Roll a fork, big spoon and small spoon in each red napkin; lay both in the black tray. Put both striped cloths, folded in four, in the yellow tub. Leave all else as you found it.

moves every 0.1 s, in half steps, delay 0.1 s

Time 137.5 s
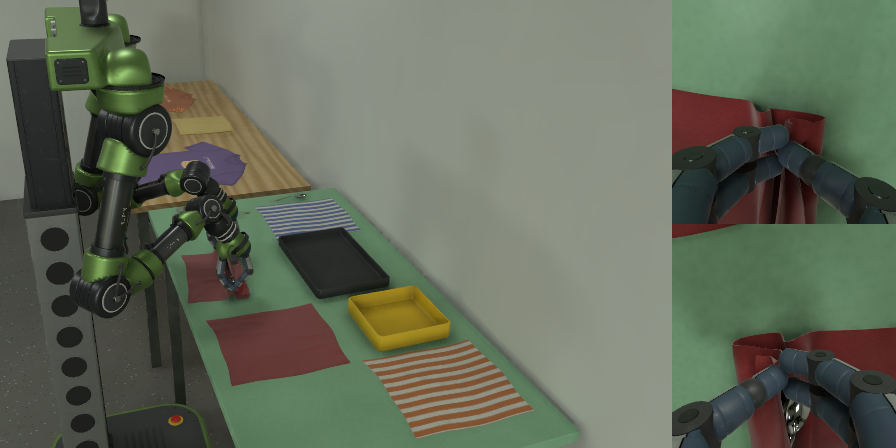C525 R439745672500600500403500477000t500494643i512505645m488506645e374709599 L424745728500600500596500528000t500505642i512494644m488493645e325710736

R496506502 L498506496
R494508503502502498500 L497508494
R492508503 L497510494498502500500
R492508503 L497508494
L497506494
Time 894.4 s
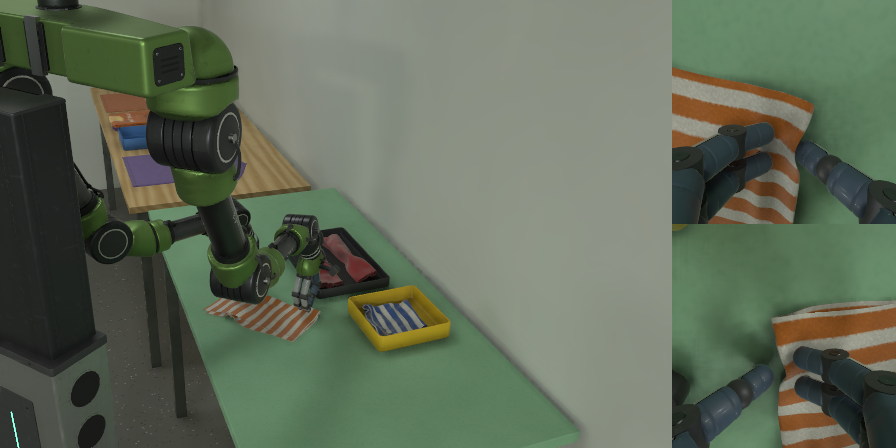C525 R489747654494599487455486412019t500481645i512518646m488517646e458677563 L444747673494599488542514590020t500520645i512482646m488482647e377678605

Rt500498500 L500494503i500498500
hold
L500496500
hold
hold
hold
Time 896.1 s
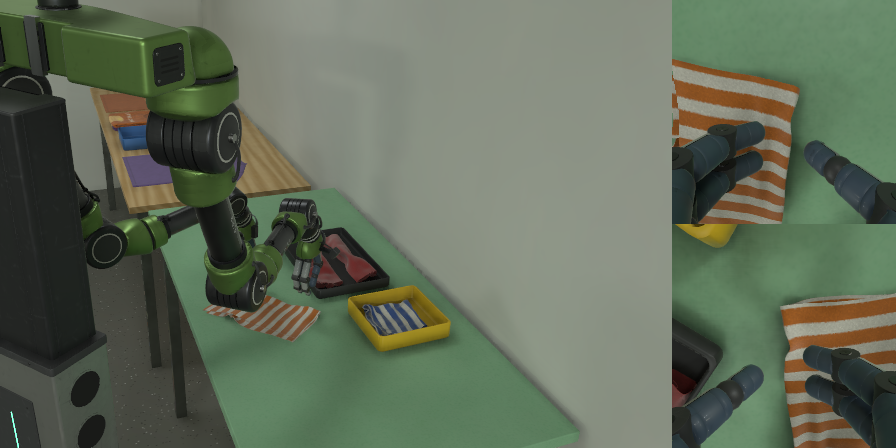C525 R489734655498600496455495411028t500477646i512522647m488522646e456679559 L445734675498600495542505590027t500523646i512478646m488478647e374679603

hold
hold
hold
R495496504501502506500t500499500i500501500m500501500 L512496504498492499500
R490492508502504511500t500497500i500503500m500503500 L526492511498482496500
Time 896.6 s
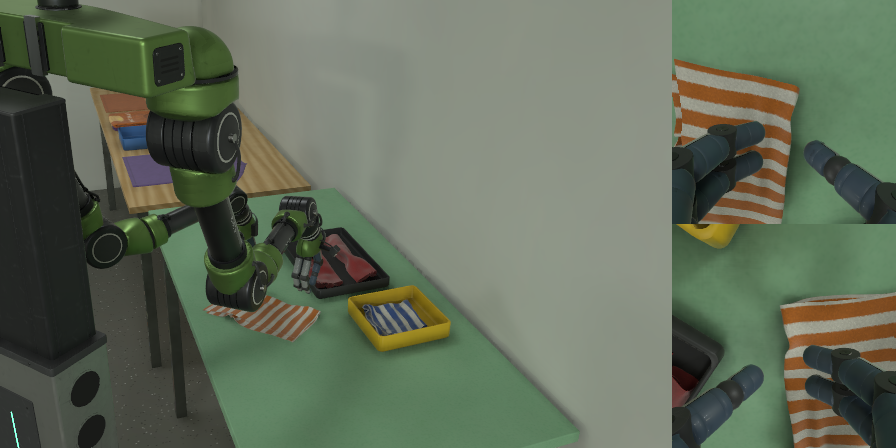C525 R489733655497600496455495411028t500477646i512522647m488522646e456679559 L445733675498600495542505590027t500523646i512478646m488478647e374679603

R484488513505506518500 L542486520496472492500
R481484516507508525500t500497500i500504500m500504500 L554482528497466490500
R479482520508508527500t500498500 L560482530495462489500
R479482520508510527500t500497500i500503500m500503500 L560480530495460489500
R479484517507508525500 L555482526497464490500
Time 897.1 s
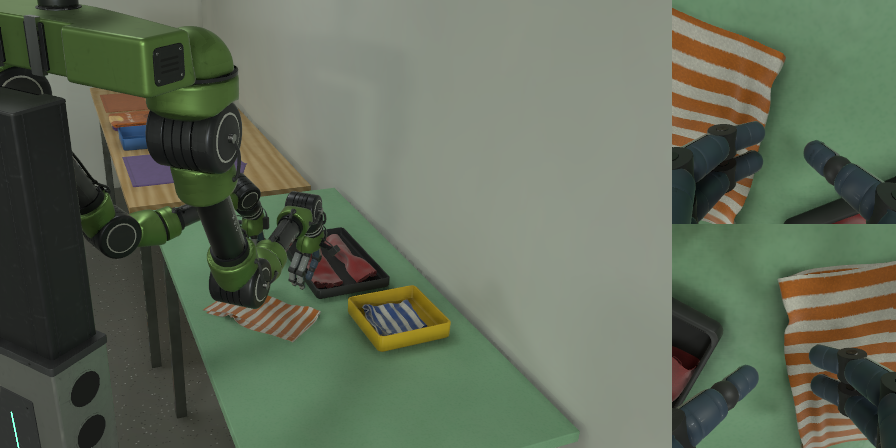C525 R486730658484599500452492413036t500473646i512526647m488526646e458678561 L454731679504600493524506597027t500523646i512478646m488478647e381676608

R481486513508508520500 L547484520499470492500
R487490508 L531488515499480494500
R492492504504502508500
hold
hold
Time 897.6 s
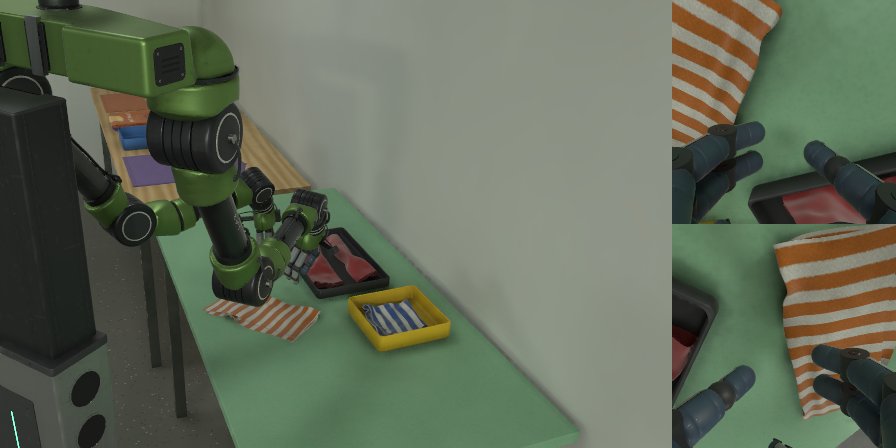C525 R483728661473596504450490414040t500471646i512528647m488528646e459677562 L462728683510599492508507599027t500523646i512478646m488478647e388671613

hold
hold
B501502497
B504509489
B508519476
B513530462
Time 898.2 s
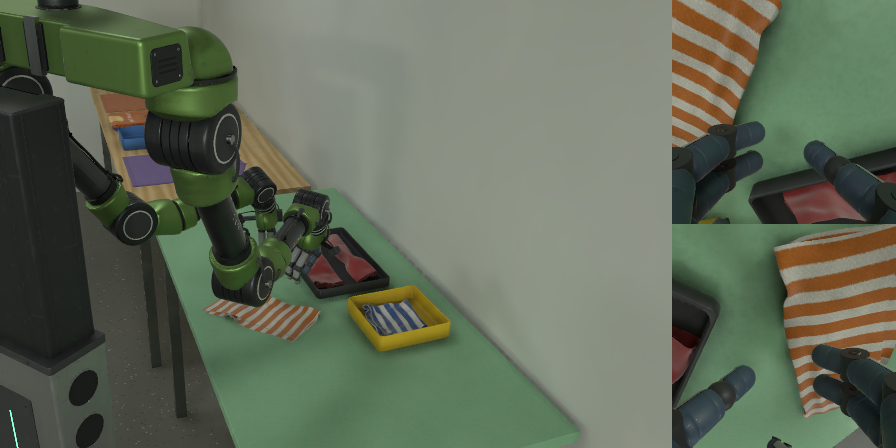C525 R484728660472596505448490415040t500471646i512528647m488528646e459677562 L464728683509599492510507599027t500523646i512478646m488478647e389670615

B517539450
B521546440
B524552432
B527557426
B528560422
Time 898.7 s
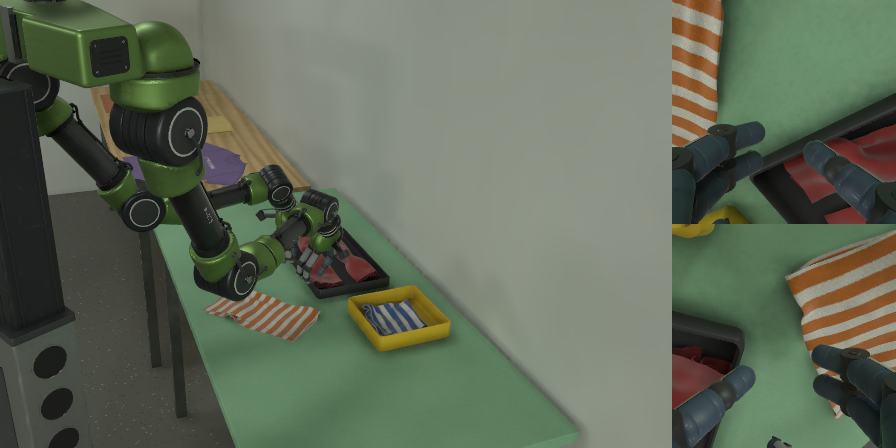C525 R494728660474596511432490427040t500471646i512528647m488528646e450677568 L478728686508599490529507595027t500523646i512478646m488478647e391670632

L499500497 B529560420
B529560420
B528558424
B526554429
B522548437
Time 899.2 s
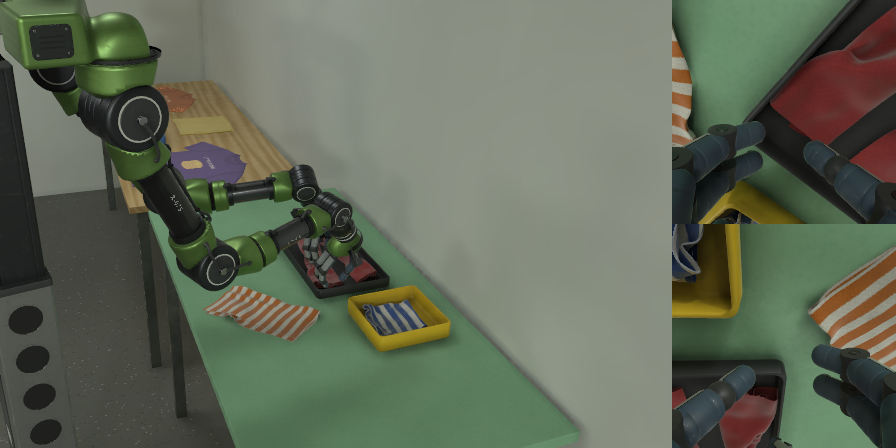C525 R506728655478596517415490449040t500471646i512528647m488528646e439677578 L498729684505599488555507583027t500523646i512478646m488478647e400670656

B518541446
B514532458
B510522470
B505512484
B501507492
